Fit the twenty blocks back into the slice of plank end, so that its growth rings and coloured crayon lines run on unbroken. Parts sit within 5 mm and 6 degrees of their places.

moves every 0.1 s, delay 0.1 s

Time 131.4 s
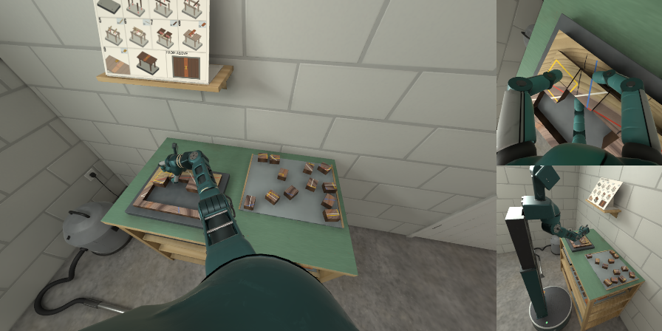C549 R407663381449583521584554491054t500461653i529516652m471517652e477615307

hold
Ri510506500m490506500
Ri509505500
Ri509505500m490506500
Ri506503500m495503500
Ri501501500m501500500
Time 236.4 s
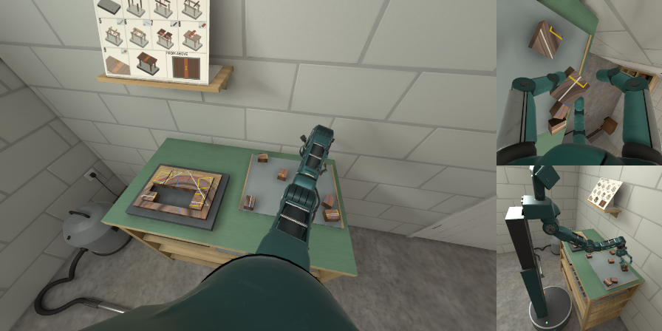C549 R582646388562574527579440486054t500467652i534520652m471517653e534608311

R454498522488453485500
R452499521489453486500
R450501518489453486500
R448501516489453486500
R446502513489453486500
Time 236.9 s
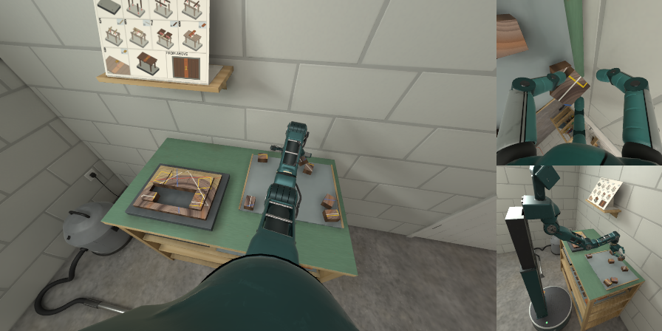C549 R559646398547569556548427549054t500467652i534520652m471517653e523611313

R444502510489452487500
R442503506490452487500
R441502503490452486500
R441502499490452486500
R440501495490452486500
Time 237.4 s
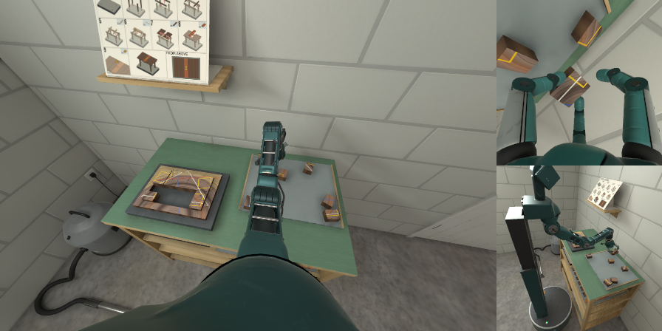C549 R526647402505574567468438572054t500467652i534520652m471517653e511614314

R440501489489453487500
R439501485489453486500
R440500480489452486500
R440500476488452486500
R441499472488453487500
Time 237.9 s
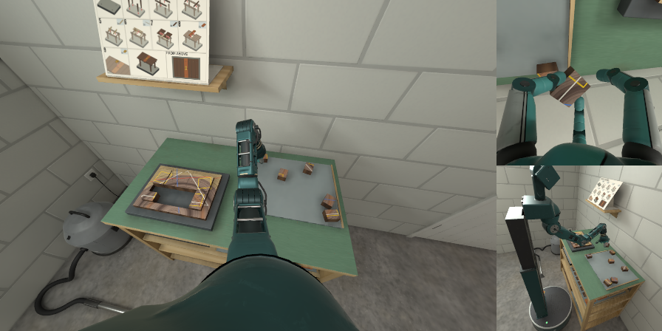C549 R498648394479587546414462534054t500467652i534520652m471517653e498615313

R442500469488453487500
R444500465488453486500
R445501463488452486500
R447501461488452486500
R449501459488453487500
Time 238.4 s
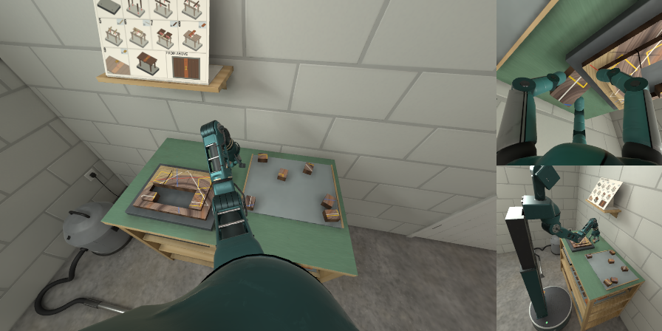C549 R469648376480598506409484461054t500467652i534520652m471517653e481616308

R451501458489453487500
R453501458490452487500
R455502458491452486500
R457502459492453487500
R462502462493458488500
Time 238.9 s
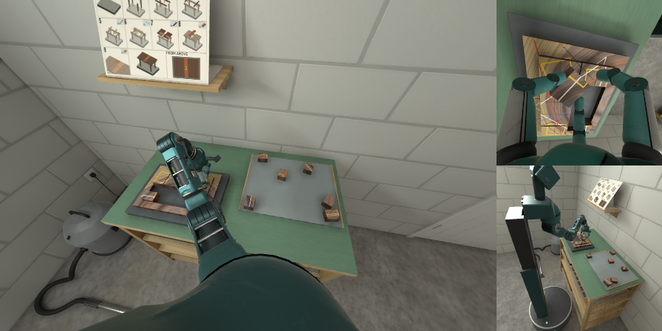C549 R445649355511598484466488407054t500467652i534520652m471517653e465619297

R469502468494464490500
R478504477496474492500
R486507485497483495500
R494508493498491498500
R498508498
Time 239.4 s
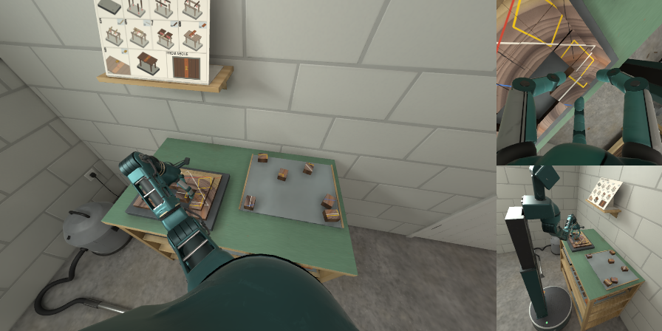C549 R433652342534593487513482403054t500467652i534520652m471517653e459621289

R500505500
hold
hold
hold
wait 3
R501502499500501500500
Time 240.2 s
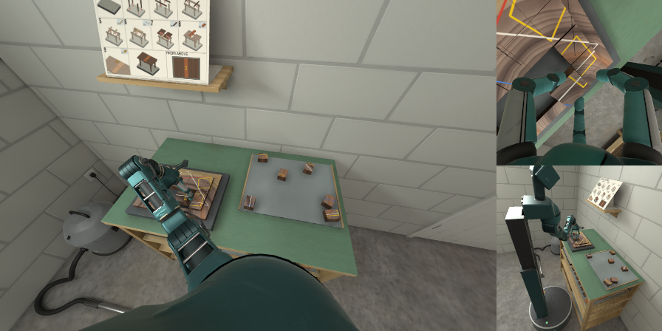C549 R433653342533593487513482403054t500467652i534520652m471517653e459622289

R501505499
R501510499500501500500
R501515500
R500518500
R500518500
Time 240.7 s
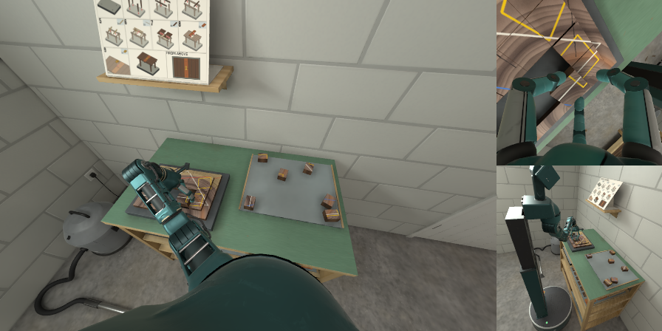C549 R434659341533593486512481402054t500467652i534520652m471517653e461623288

R501513499
R502508498
R502504497
R502502497
hold
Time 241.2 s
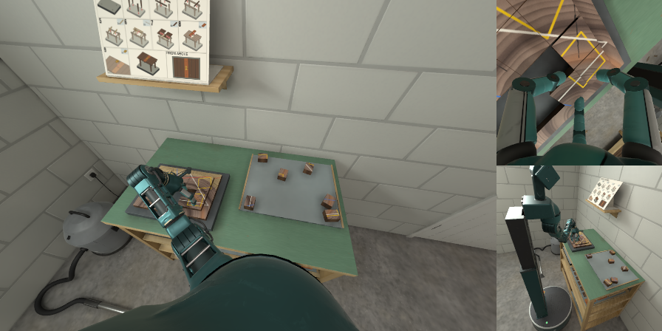C549 R434663341533593487512482402054t500467652i534520652m471517653e462625286

R502500499
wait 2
Rt500485500m490506500
hold
Rt500484500m489506500
Rt500495500m493504500
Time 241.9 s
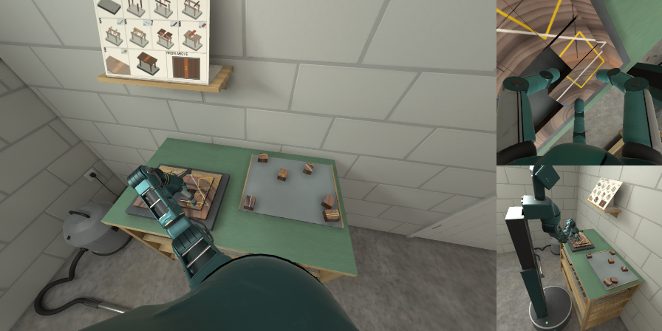C549 R434663340533593487512482402072t500451652i534520652m462522653e462626286

Rt500502500m498501499
Rt500505501m501500500
Rm502499500
hold
hold
hold
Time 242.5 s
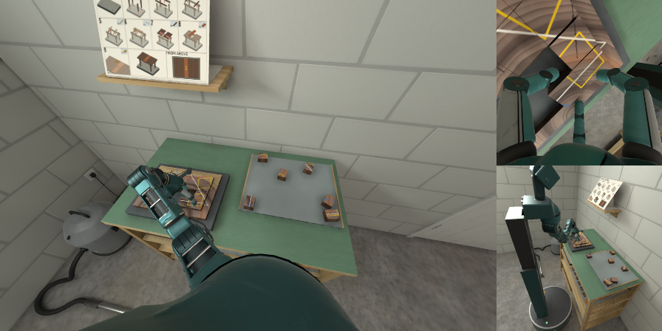C549 R434663340533593487512482402069t500456653i534520652m462522653e462626286

R500494500t500503500i499500500m503498500
R501487500t500503499i497498499m504498499
R503481502501501501500t500511498i487492497m513492497
R508479504502501501500t500501500i499500500m501499500
R518485509505503503500t500509499i491495498m511494498
R529493513508505505500t500498501i507504502m496502502
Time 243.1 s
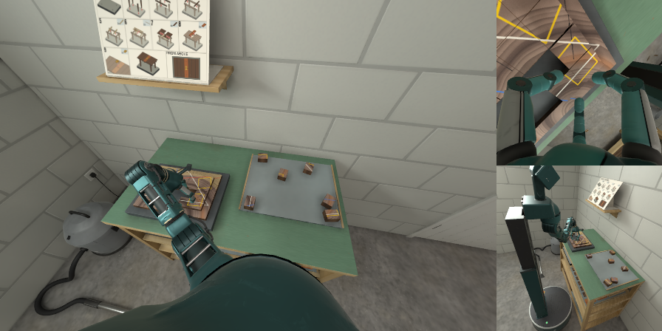C549 R436656342532594488511484402054t500462652i528516651m469518652e463625287

R543499518513507507500m497502501
R553500521517508509500
R561500520520509510500i503502500
R564499517522509510500
R565499511523508508500
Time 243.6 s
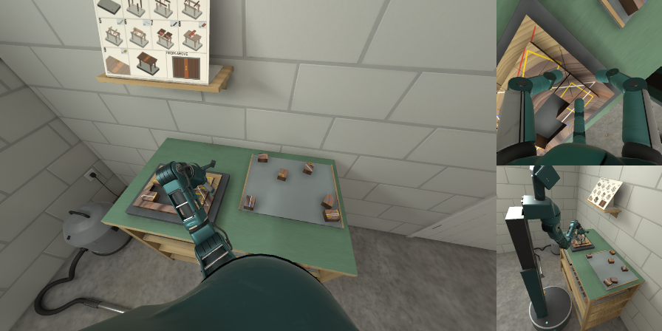C549 R464655353515598515496516401060t500461653i533519652m467519653e482639280

R566498506524508507500
R566499499523508505500
R563501493521507504500
R553506488516505502500
R542510486511504500500
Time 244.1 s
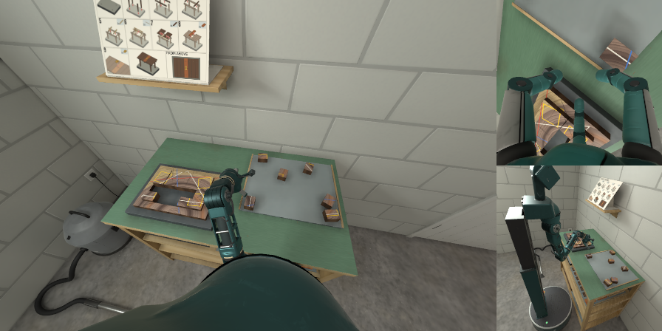C549 R493654353510588547482548414061t500461653i533519652m467519653e501649256

R528514488506503498500
R516516491
R507515496
R503512499
R500507500
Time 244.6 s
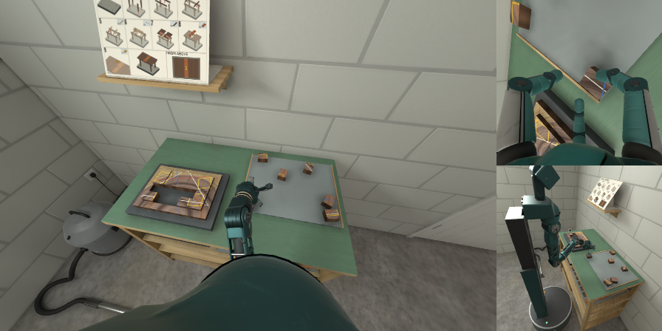C549 R504661349512584553481554418061t500461653i533519652m467519653e504650245

hold
hold
hold
hold
R500506500501500500500
R500513501
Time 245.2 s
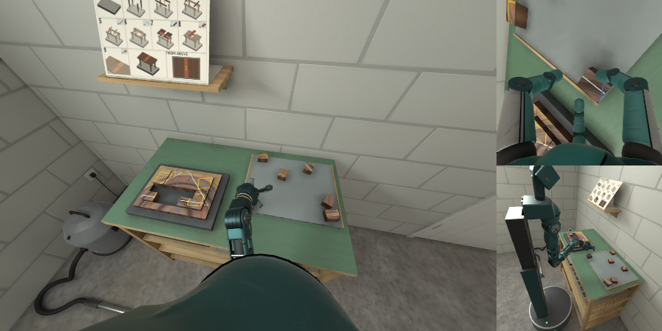C549 R504663349513584553481555418061t500461653i533519652m467519653e504650244

R500516500
R500514500
R500510500
R500506500
hold
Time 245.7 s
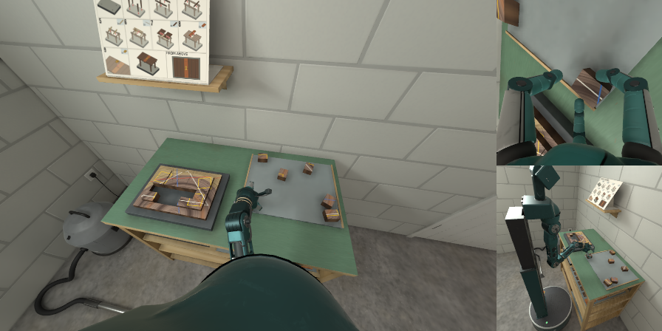C549 R504669349513584553481555419061t500461653i533519652m467519653e505650242

hold
hold
Ri493496500m506496500
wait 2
Rm504498500
Ri495497500m505497499
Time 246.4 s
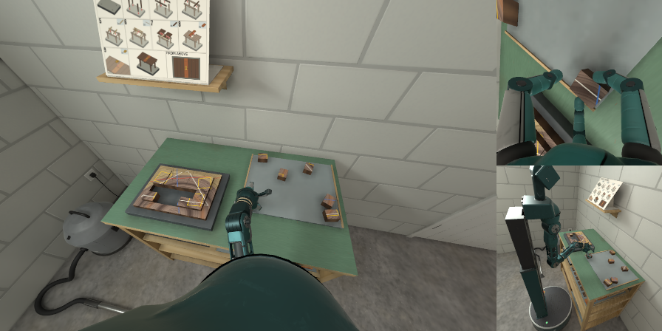C549 R504669349513584553481555419053t500461653i529517653m471517653e505650242

Ri493496499m507496498
Ri492495498m509495497
Ri491495497m510494497
Ri490494496m511493496
Rm512493496
hold
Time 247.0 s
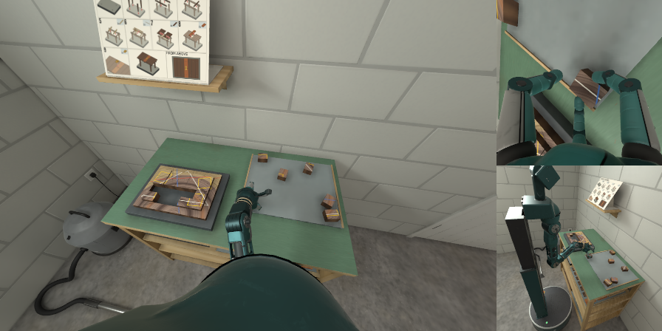C549 R504669349513584553481555419052t500461653i528516653m472516653e505650242

hold
R500493500
R500484500
R500476501
R498472501501501502500
R493473504502503508500
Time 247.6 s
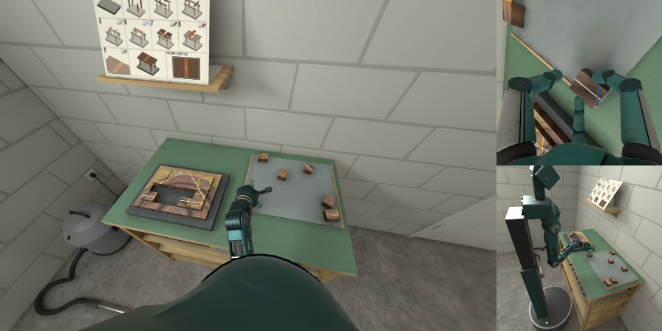C549 R504662349513584553480555419052t500461653i528516653m472516653e504650245

R487477506504505516500
R478480510505507526500
R471480513506510535500
R465481514504513543500
R463483513502514547500
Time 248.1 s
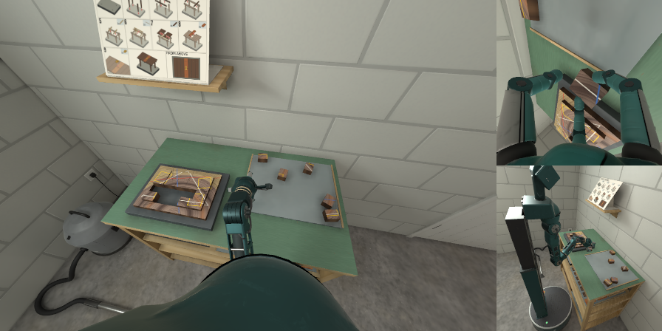C549 R493651354485578560449546428052t500461653i528516653m472516653e503649253

R462485511499515548500
R463488509496515549500
R465491508493516548500
R467493508490516548500
R469495507487517547500
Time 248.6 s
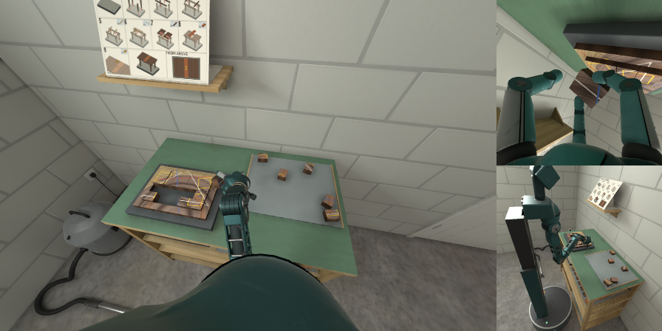C549 R473644359446551567417482447052t500461653i528516653m473516653e501648258

R471497506485518546500
R472498505483518545500
R473498505481518544500
R474500504479519543500
R475501504477519542500
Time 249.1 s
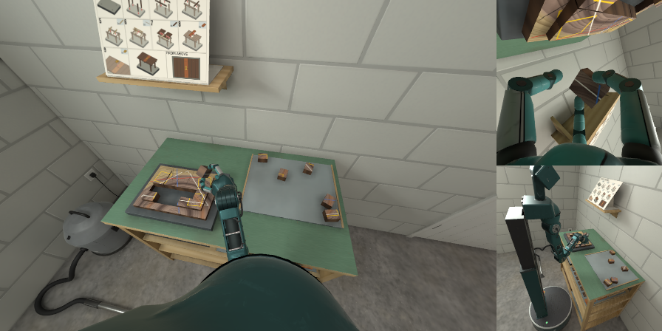C549 R457642362440522577456410491052t500461653i528516653m473516653e499648262

R476501503475519541500
R477502502473520540500
R477502501472520538500
R477503499470520537500
R477503498468520535500
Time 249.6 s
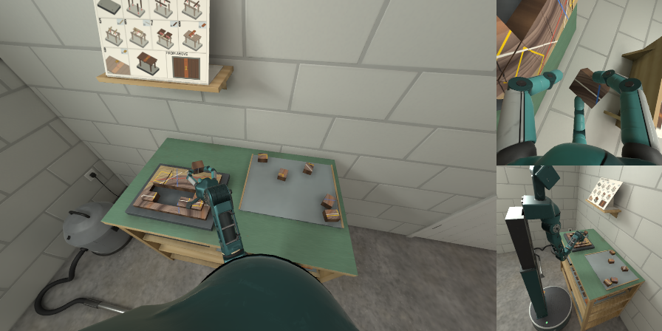C549 R445643363455524586528412539052t500461653i528516653m473516653e496646267

R476503497467520534500
R476503496466520532500
R477503493464520531500
R477502491463519529500
R476503489461519528500
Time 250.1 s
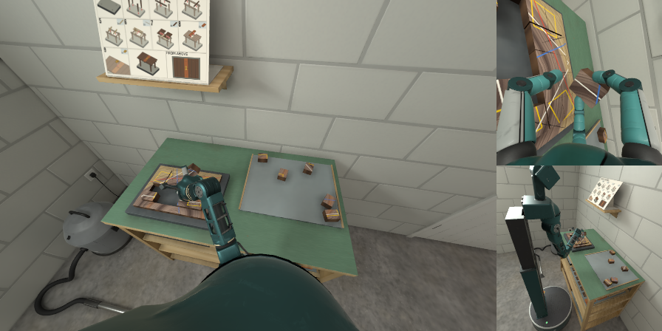C549 R434645361464550579577468555052t500461653i528516653m473516653e491643274

R476503488460519526500
R476503486458518524500
R476503484457518522500
R477503483457517520500
R480504483461516516500
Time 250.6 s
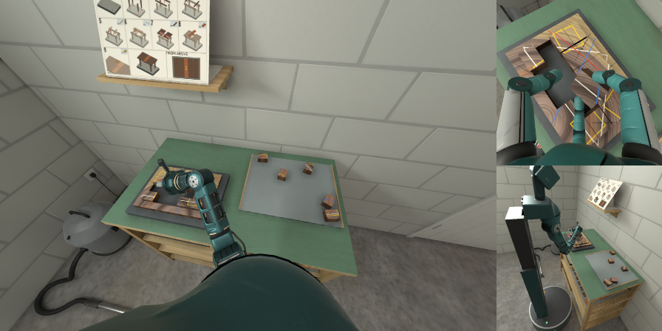C549 R420648352455581538589541517052t500461653i528516653m473516653e487639281

R484505484466513513500
R488506487474509509500
R492508491482506506500
R496509496491503503500
R499509498
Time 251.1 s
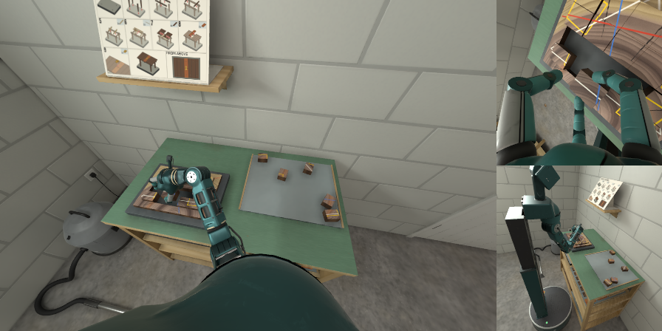C549 R414651346447584510582554483052t500461653i528516653m473516653e486639282

hold
R501502500
hold
hold
hold
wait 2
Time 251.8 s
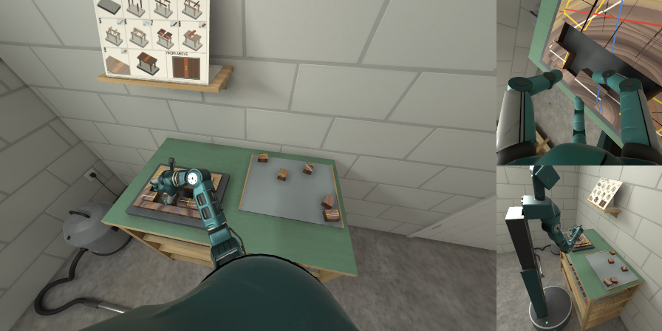C549 R414653346447584511582554483052t500461653i528516653m473516653e486639282

R500501499501501500500
R500504499
R500510499
R500514500501500500500
R500518500
R500517500
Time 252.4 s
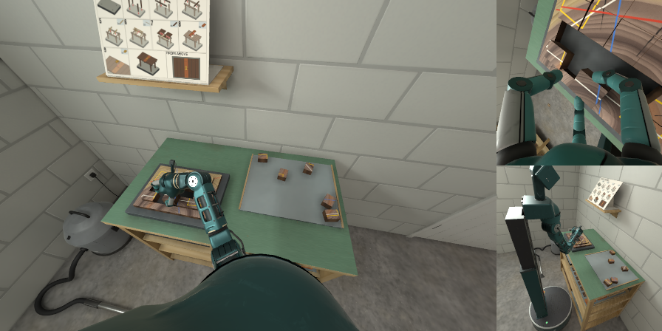C549 R414657346447584512582555484052t500461653i528516653m473516653e487640279

R501513499
R502507498
R502504498
R502502497
hold
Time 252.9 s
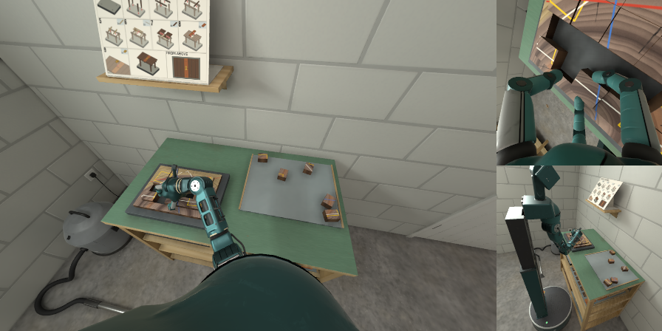C549 R415662345447584512582555484052t500461653i528516653m473516653e488641278

hold
Ri497499499m501500499
Ri496498498
Ri505503500m492505500
Ri509505499m490506500
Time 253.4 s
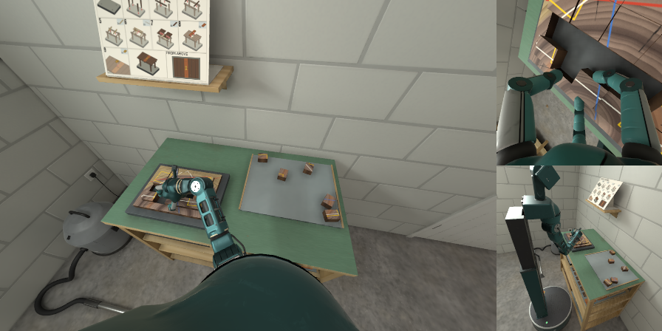C549 R415662345447584512582555484057t500461653i531518653m469518653e488641277

Ri510506500m490506500
Ri508505500m495503500
Ri502501500m499501500
Ri499499500m501499500
hold
Ri498499500
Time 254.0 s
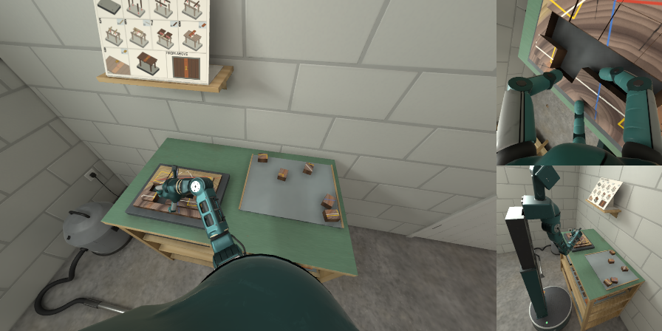C549 R415662345447584512582555484066t500461653i537522653m463521653e488641277

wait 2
R500494500t500493500i502501500m497502500
R500487501
R503480503499501499500
R508480506498502497500
R517486514498504495500
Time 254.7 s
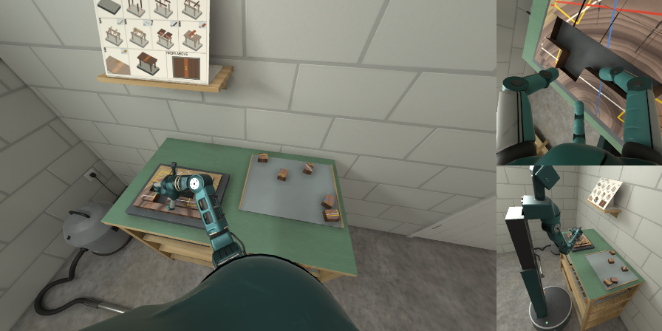C549 R416656346448585512583553482074t500455652i539522653m460523653e487640280

R526495521497505492500
R538500528495508489500
R548502533493511486500
R554503535492514485500
R557502534492515485500
